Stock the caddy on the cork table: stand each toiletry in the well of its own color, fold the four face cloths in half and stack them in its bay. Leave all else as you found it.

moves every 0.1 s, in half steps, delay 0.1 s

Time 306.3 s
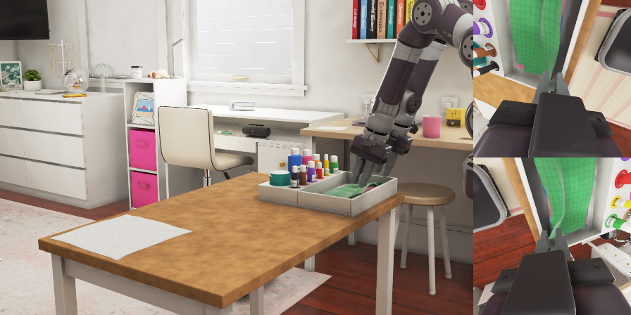C511 R605600682477596518424471558016e650486661 L581601649477596517576529442016e614488608

R490486507496500492500 L491486506493500493500
R489494509494500491500 L489492509494500491500
R486498510491500491500 L485498511493500490500
R480502515490500490500 L478502517491500489500
R473504518491500489500 L475504521491500489500
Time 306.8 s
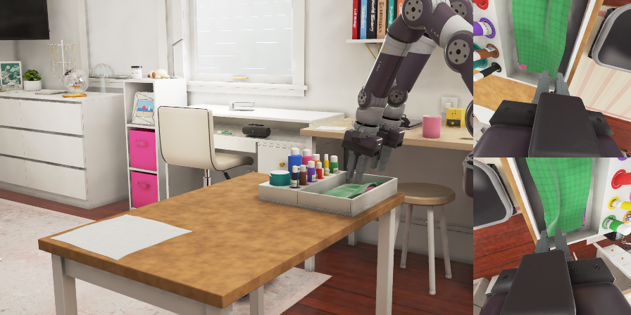C511 R601598685485598511422481560016e647487664 L577599652485598510578518440016e609488612

R471506521491500489500 L472504522493500490500
R473504520493500490500 L474504519493500490500
R478504517493500493500 L478502517494500491500
R484502513495500494500 L482502512496500492500
R489502509496500495500 L487502508496500495500
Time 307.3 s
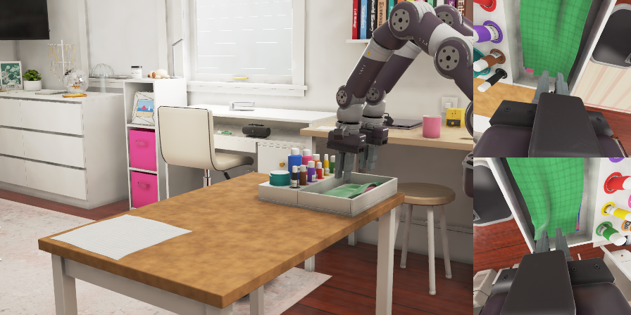C511 R594598690494600505421492561016e642492668 L571600657494600504579507439016e604492616

R494502505 L494502505
L498502503
hold
hold
hold
R500502500 L501504498
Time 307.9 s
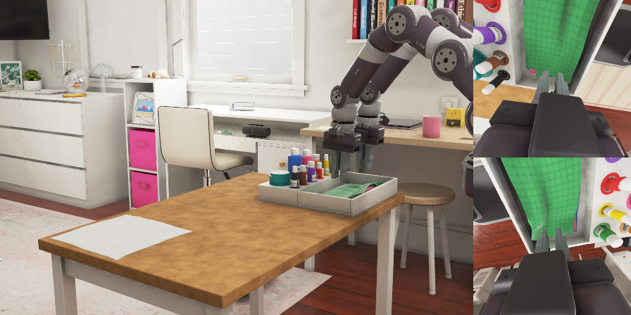C511 R593599691495600504421494561016e641494669 L569600658496600503579505439016e602495617

L502508497498500499500
L501516496
L501522496498500496500
L501530496498500496500
L502534494498498496500
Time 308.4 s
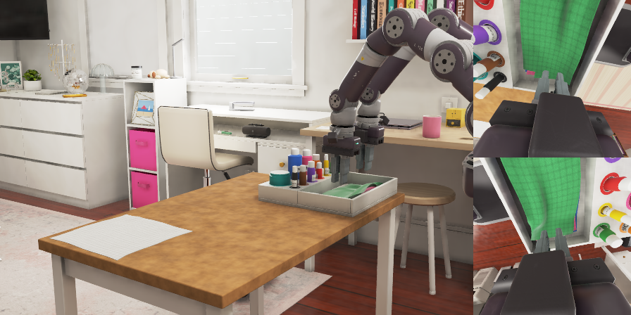C511 R593599691495600504421494561016e640494669 L569604657498600501579502439016e600498619

L502532494498500496500
L502528494498500496500
L501522496498500496500
L500516497
L501510498
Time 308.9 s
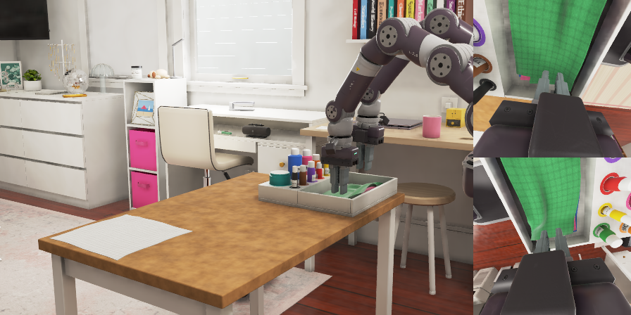C511 R593599691495600504421494561016e641494669 L569611656502600499580498440016e597502621

L501506498
L501506498
L501508498
L501508498
L503508500
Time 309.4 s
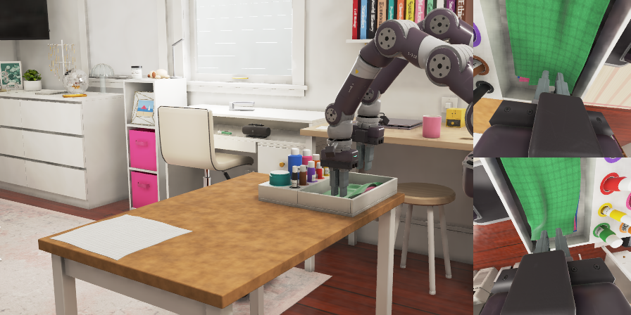C511 R593599691495600504421494561016e641494669 L569612656502600499580498440016e597503621

L502508501
L500508500
L501506498
L501506498
hold
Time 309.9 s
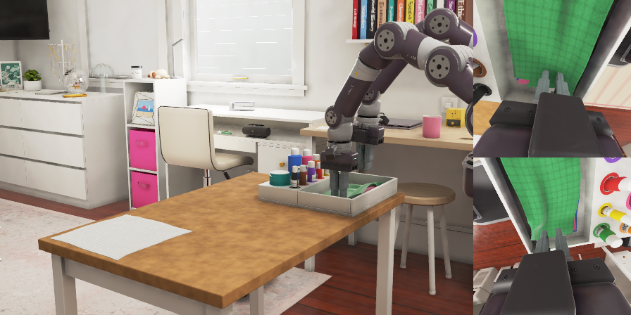C511 R593599691495600504421494561016e641494669 L569614656502600499580498440016e597504621

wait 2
L501502498
L501504498
L503506500
L503504500500498500500
L502502497
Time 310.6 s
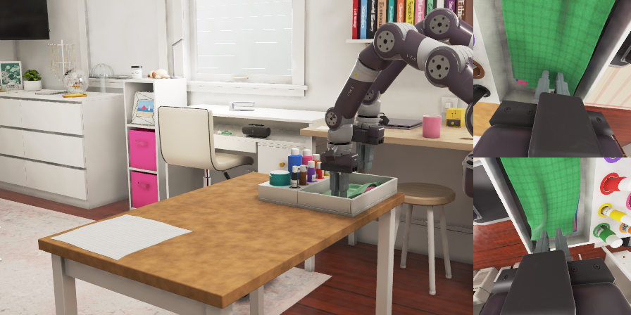C511 R593599691495600504421494561016e641494669 L569615656502600499580498440016e597505622

L502502497499498502500
L503502495
L505500496500498500500
L502500497
L502502497500498500500
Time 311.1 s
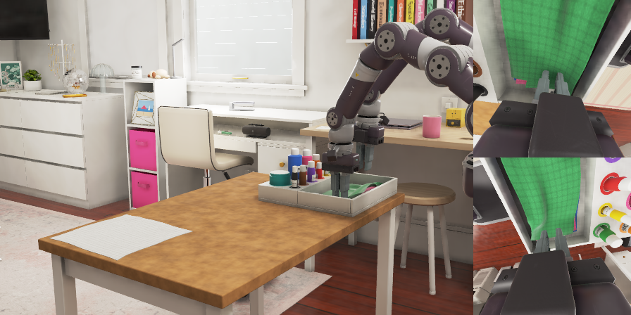C511 R593599691495600504421494561016e641494669 L570615656501600499581498441016e597504622

hold
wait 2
L501502498
L501504498
L502506497501500498500
L502504497501498498500
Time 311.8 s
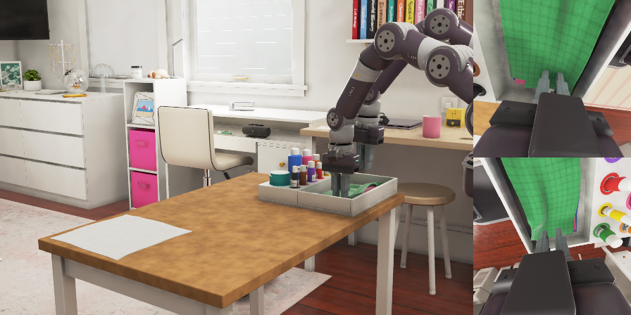C511 R593599691495600504421494561016e641494669 L570615655501600499581498442016e597504622

L503502495
hold
L505502496500498500500
L505502496
L505500496500498500500
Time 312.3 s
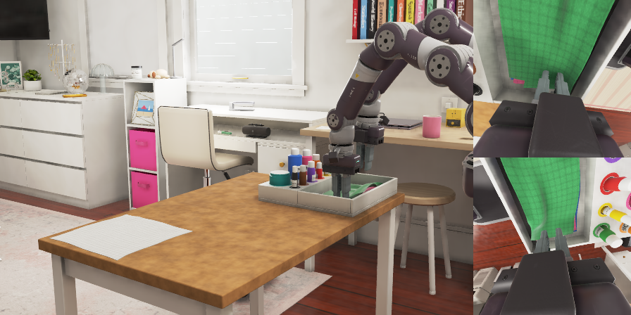C511 R593599691495600504421494561016e641494669 L571616654502600499582498443016e597504621

L502500497
hold
L501502498
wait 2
L502500497
L502500497500498503500
hold
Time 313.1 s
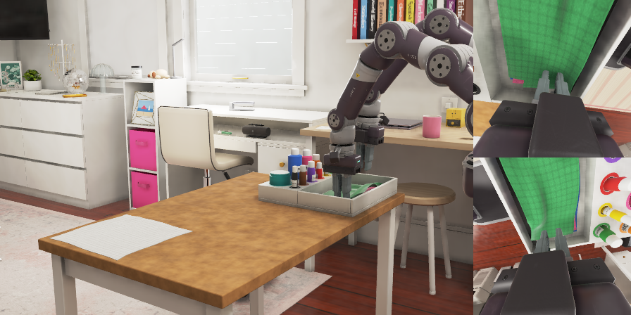C511 R593599691495600504421494561016e641494669 L571616654502600499583498444016e597504621

L504500498
L504500498500498500500
L502500497
L502500497500498500500
L503502495500498500500
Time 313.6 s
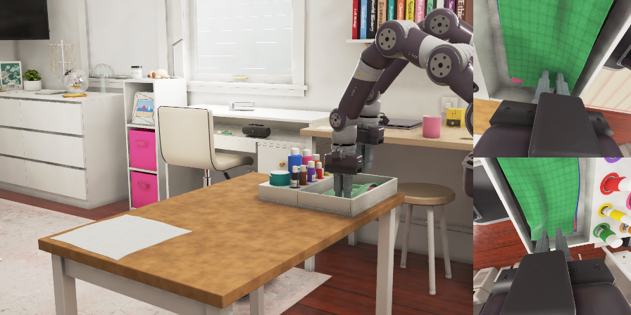C511 R593599691495600504421494561016e641494669 L571615654501600499583499445016e597503621

L503502495500498500500
L503502495500498500500
hold
L503502495500498500500
hold
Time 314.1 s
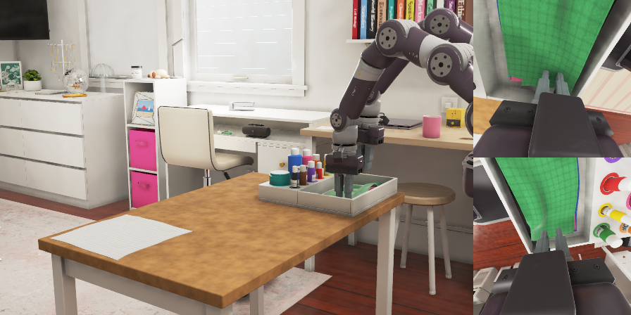C511 R593599691495600504421494561016e641494669 L572615653501600499584499446016e598503621

hold
hold
hold
L503496500
L503492500
L500486500
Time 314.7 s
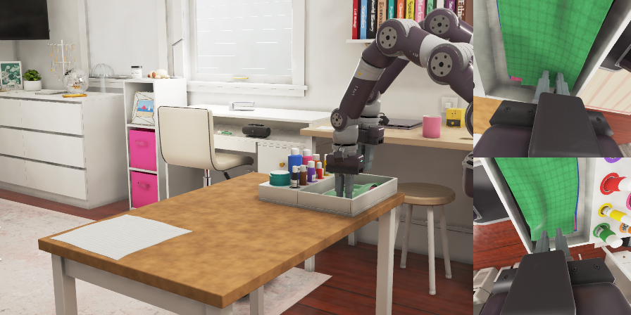C511 R593599691495600504421494561016e641494669 L572615652501600499585499447016e598502620

R501500498 L500480500
R497496500498498499500 L500474500
R493492503498498496540 L499474502500500500540
R492488504496500495540 L497474505500502500540
R490486507496500495540 L494474508500502500540
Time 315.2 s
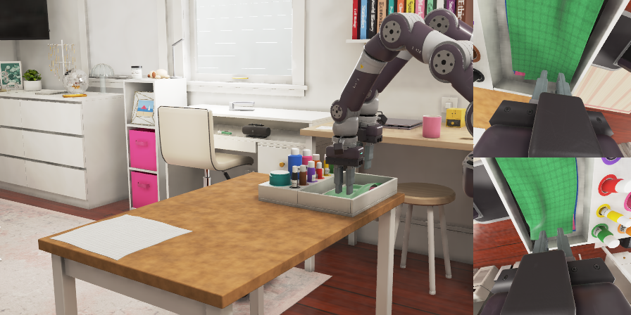C511 R592597691498600502420497560052e640495670 L572608653501600499584499447052e599498618

R491490506496500495500 L491472513500504500510
R494492505 L487470518502508501500
R496496502498500499500 L483470520502508501500
R500500500 L483470520502508501500
L488474516500506500500
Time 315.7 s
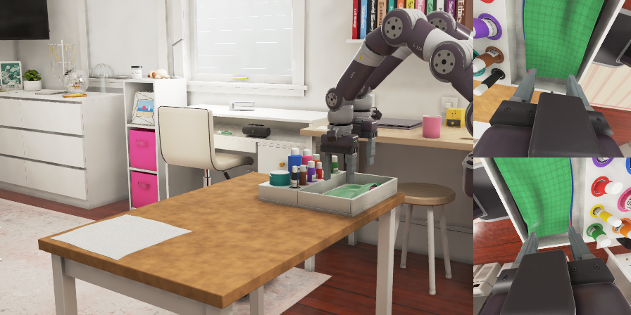C511 R590595693500600500420500560062e639496671 L568600658501600500581500442062e600497618

L491478513499504502500
L493486510499504502500
L497492505
L499496502
L500500500
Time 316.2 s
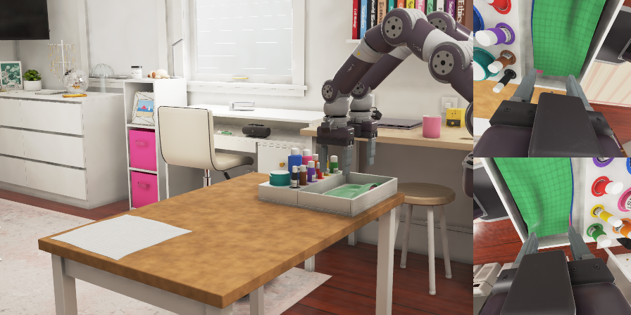C511 R590595693500600500420500560062e639496671 L566596660500600499580499439062e600496618

hold
hold
B500501500
B500506500
B500516500
B501529499
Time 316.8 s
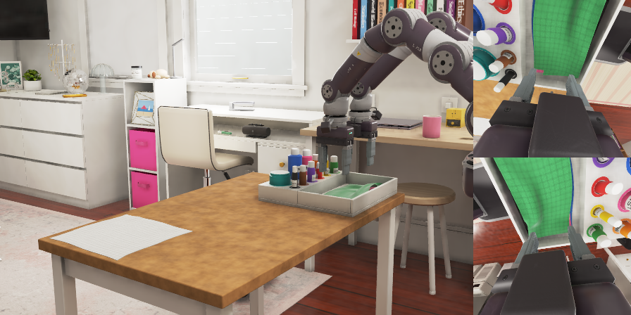C511 R589595692500600500420500560062e637496669 L565596660500600499580500439062e598497616

L497502493503500500500 B501541499
B502550499
B502558499
B502564498
B501566498
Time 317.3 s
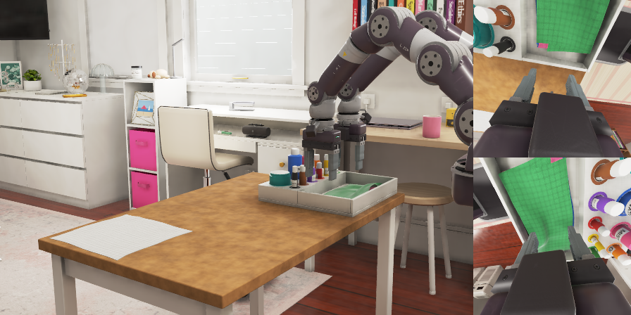C511 R574595673500600500420500561062e621496648 L550597640500600500579500439062e582496595

B502567499
B502567499
B502562499
B501555499
B501547499
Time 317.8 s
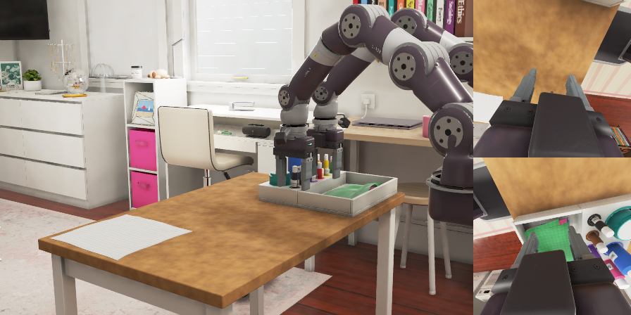C511 R553595646500600500421500561062e600496622 L529597614500600500579500439062e561496569

B501537499
B501525499
B500513500
B503504501
B510499504
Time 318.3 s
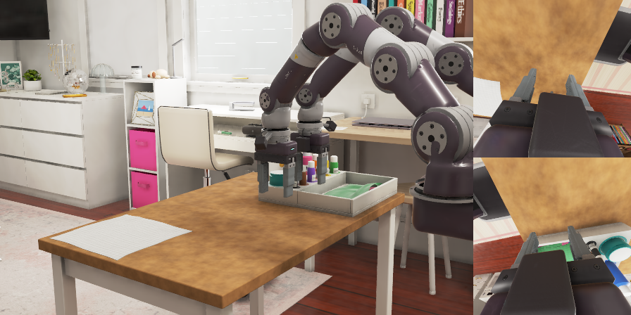C511 R544595635500600500421500561062e593496613 L520597603500600500579500439062e554496560

B520498509
B531498514
B541498518
B549497522
L500502500 B555497525
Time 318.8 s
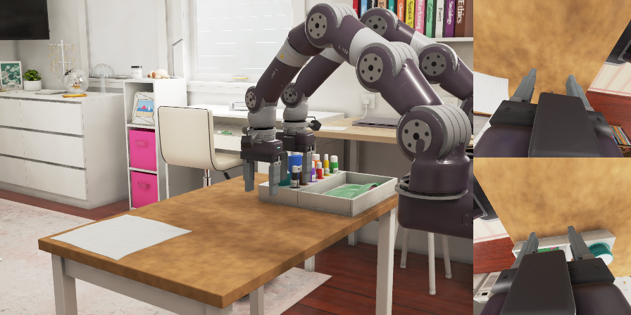C511 R529595641500600500418500558062e576496622 L506596608500600500582500442062e539497567

B560497527
B564497529
B564497530
B565497530
B564497529
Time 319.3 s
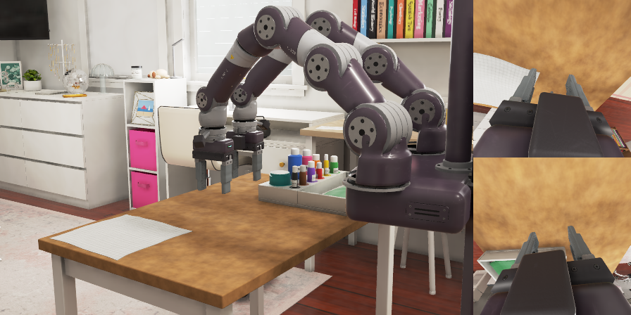C511 R494595650500600500413500549062e542496637 L475597615500600500587500451062e512496578

B560497527
B554497524
B548497522
B540497518
B531498514
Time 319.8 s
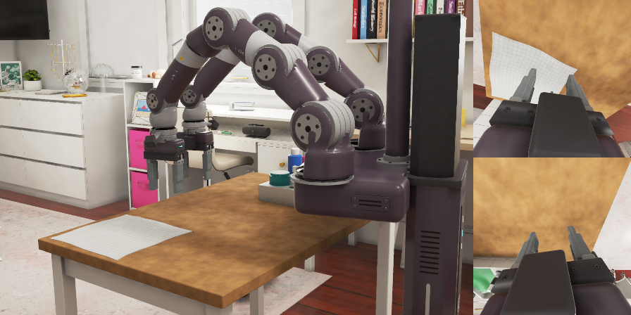C511 R462596657501600499409501541062e514495645 L446597620500600499591499459062e488495584

B521499510
B509500506
hold
hold
hold
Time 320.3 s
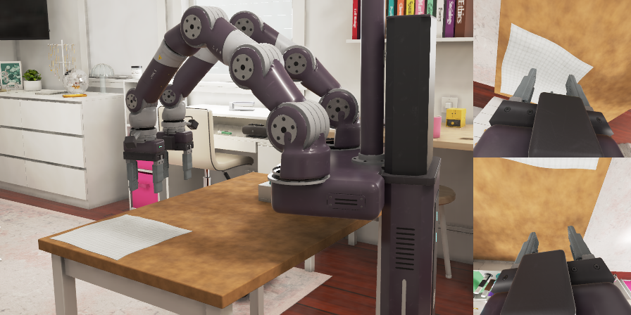C511 R454595656500600500408500538062e509493646 L439596619500600500592500461062e485493585

hold
hold
hold
hold
R501502491 L500502493
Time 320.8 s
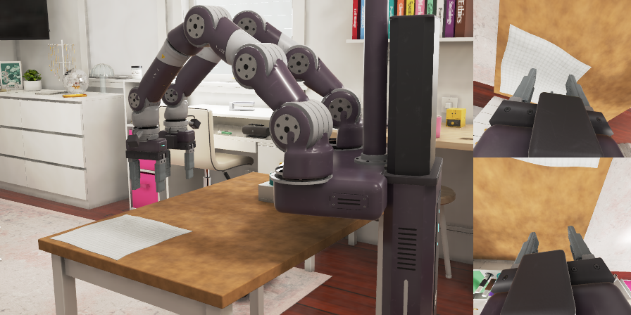C511 R454595657500600500408500538062e509493647 L439596619500600500592500461062e485494585

R499504487500502500500 L496504488500502500500
R494506481500504500500 L489506480500504500500
R488508472500506500500 L481508474500506500500
R483510458500508500500 L474510464500508500500
R479512451500510500500 L467512457500508500500
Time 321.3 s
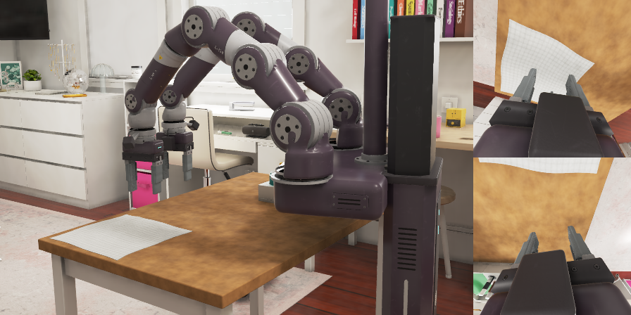C511 R452596652500600500409501541062e507495644 L436598615500600500591500458062e482495583

R477514447502510501500 L463514452502510501500
R476516444502510501500 L463516449500510500500
R474516440500510500500 L461516448499510502500
R476516441500512500500 L460516449499512502500
R476516441500512500500 L461516448499512502500
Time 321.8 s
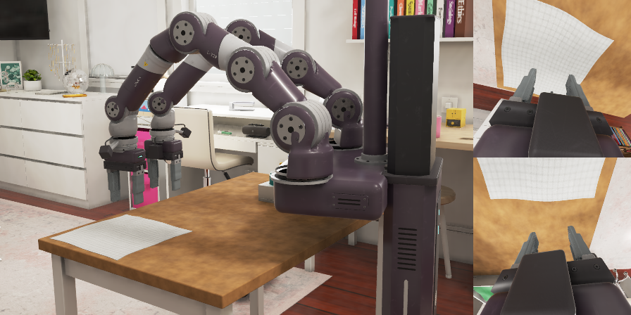C511 R445600638501600500413500550062e502502636 L425601603500600500587500450062e475499577

R476514441499510502500 L461514448500510500500
R476514444499510502500 L463514449500510500500
R478514448500510500500 L464514455500510503500
R482514456500508500500 L471512462500508503500
R487510466499506502500 L479508471499506502500
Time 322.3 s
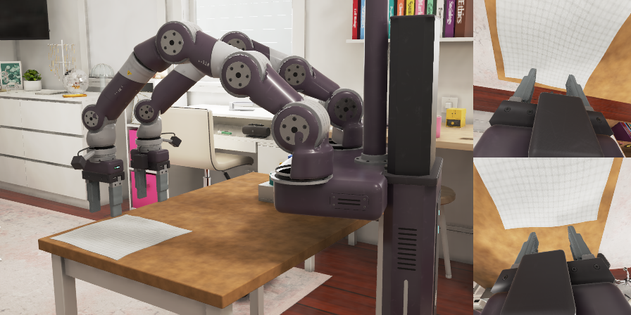C511 R438603624501600500419501558062e498509629 L415605591500600500581500442062e469504571

R492506477499504502500 L486506478500504500500
R496504485 L493504485
R501502491502502501500
L501502496499500502500
hold
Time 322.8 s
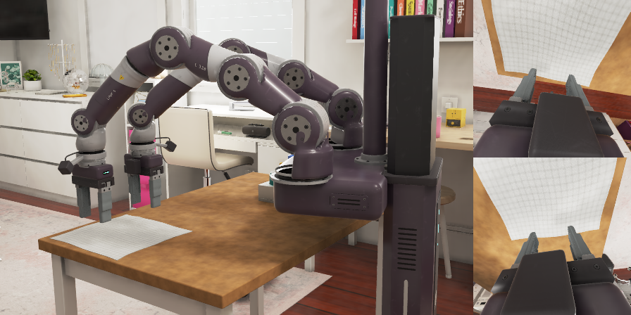C511 R436604620500600500420500560062e497511627 L412606587501600501580500440062e467505569

hold
R501504498 L504504498
R501508498 L502508497
R502514497 L502516497
R502520497 L501522496
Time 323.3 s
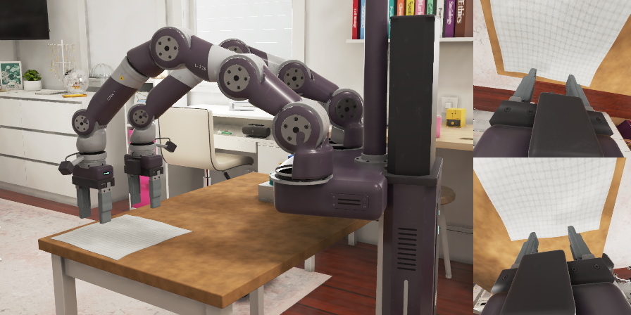C511 R436605620500600500420500560062e497511627 L412606587500600500580500440062e467505569

R502526497 L500528497
R501530496 L500532497500502500500
R502530497498500499500 L502532497
R502530497 L502528497
R504526498 L502526497
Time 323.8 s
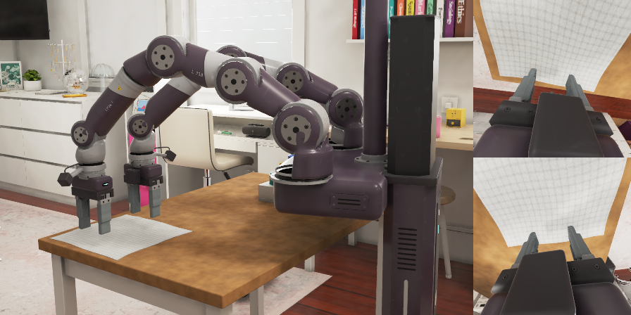C511 R435612619501600500420501560062e494517626 L411614587500600500579500439062e464511570

R504526498 L502526497
R504520498 L502520497502500501500
R504514498 L504514498
R504510498 L504510498
R504508498 L504508498
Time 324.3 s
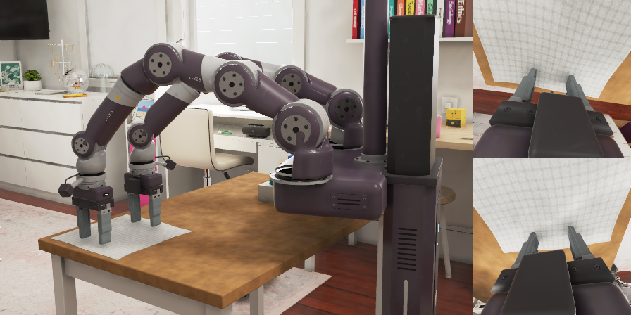C511 R435617619501600499420501560062e493520626 L411619587500600500579500439062e463514570

R504506498 L501508498
R503506500 L501506498
R503506500 L502506497
R504506498 L502506497
hold
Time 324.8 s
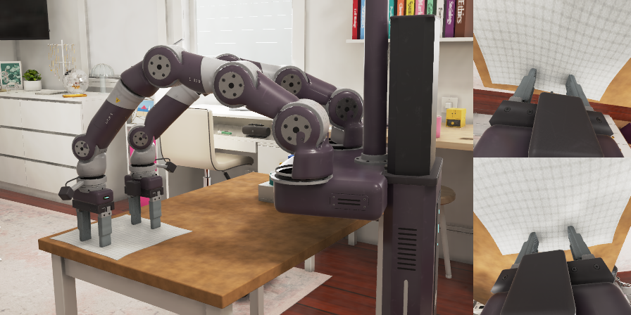C511 R435618619500600499420501560061e493520626 L411621587500600500579500439062e463515570

hold
R504506498500500500493 L504504498500500500492
hold
R504506498
hold
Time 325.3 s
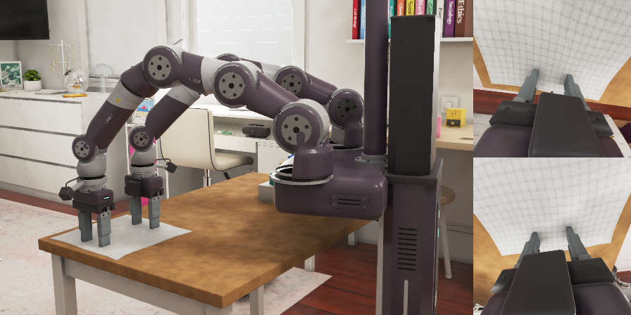C511 R435618619500600500420500561055e493520626 L411621587500600500579500439054e463515571

hold
R504506498498500499494 L501504498502500501495
hold
hold
hold
R507506497501500498494 L501504498500500500493
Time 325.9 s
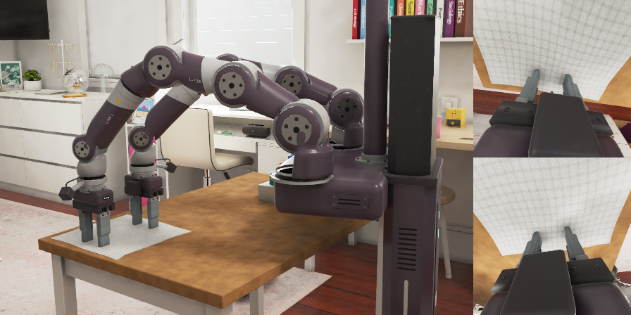C511 R435618619500600499420500561049e493520626 L411621587500600500579500439049e463515570

hold
R507506497
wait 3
R507506497500500500500
R507506497502500501493 L502506497500500500494
hold
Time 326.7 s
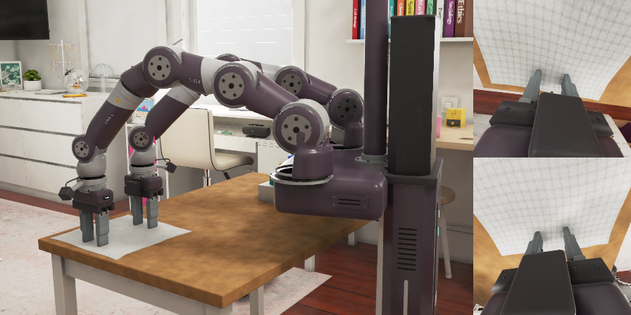C511 R435618619499600500420499561043e493520626 L411621587500600500579499439042e462515571

hold
hold
hold
R503506500500500500494 L504504498501500498494
hold
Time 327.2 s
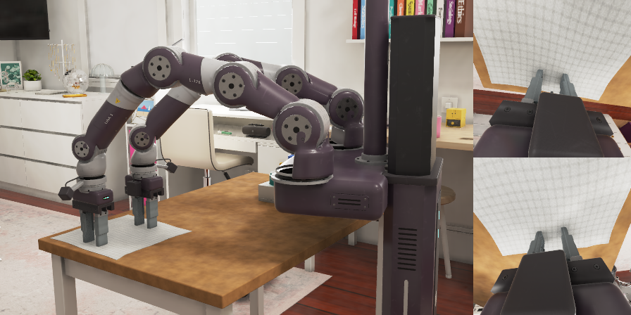C511 R435618619499600500420499561031e493520626 L411621587500600500579499439031e462515571

hold
hold
hold
L502506497498500499500
R504506498500500500494 L502506497497500498493
hold
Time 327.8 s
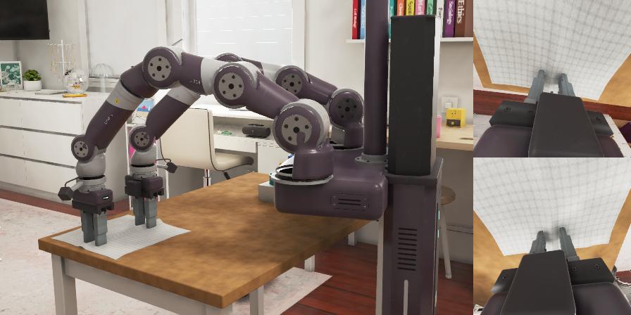C511 R435618619499600500420499561031e493520626 L411621587501600499579499439031e462516571

L505506496
hold
hold
R504506498501500498493 L505506496501500498494
hold
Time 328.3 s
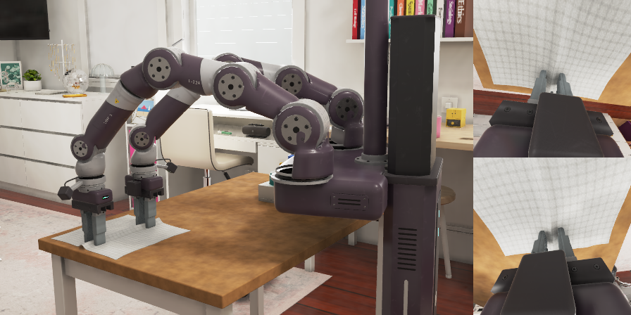C511 R435618619499600500420499561019e493520626 L411621587501600499579498439019e462516571

hold
hold
hold
R506506499500500500494 L505506496500500500494
hold
hold
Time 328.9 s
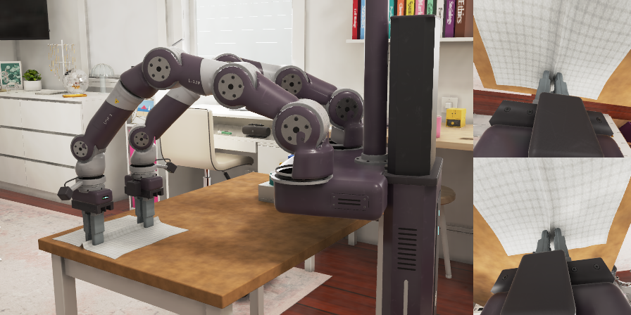C511 R435618619499600500420499561013e493520626 L411621587501600499579499439013e462516571

hold
R506506499500500500494 L505506496500500497493
R504506498500500500494 L505506496500500497493
R504506498501500498495 L505506496500500500495
hold
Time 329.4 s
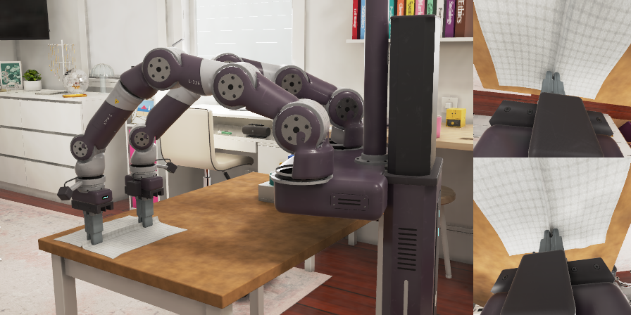C511 R435618619499600500420499561002e493520626 L411621587502600499579498439003e462516571

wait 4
R506504499 L505502496
R506498499 L505496496
R506490499 L505486496
R504480498502500501500 L503476495502498501500
R504470498 L503468495503498502500
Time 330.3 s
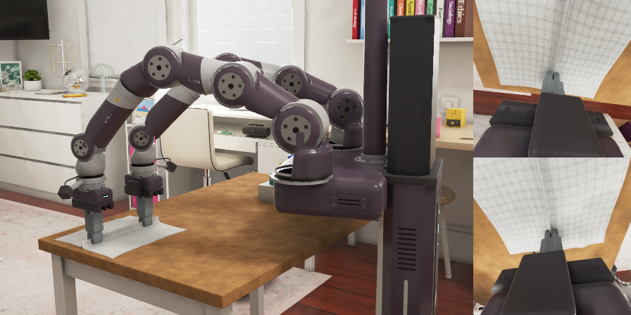C511 R435617619500600500420500561002e493520626 L411619587501600499579498439002e463515571

R504462498502500504500 L502460497503500502500
R503458500 L502456497502500504500
R503456500503498502500 L504456498502500504500
R504456501503498502500 L505454496504500505500
R507456500503500502500 L507454497
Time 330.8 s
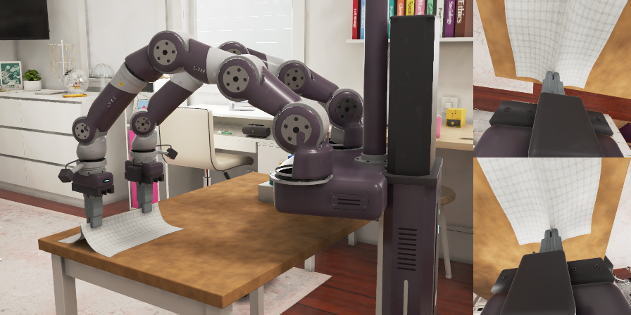C511 R435606619497600502420496560002e498510626 L411608587498600502580503440002e468504568

R507454500504500505500 L510454497504500505500
R507452500507500507500 L508452499507498507500
R509450501509498509500 L511452498509498509500
R510452503509498509500 L514452498507498507500
R513454509507498507500 L518454503506498509500
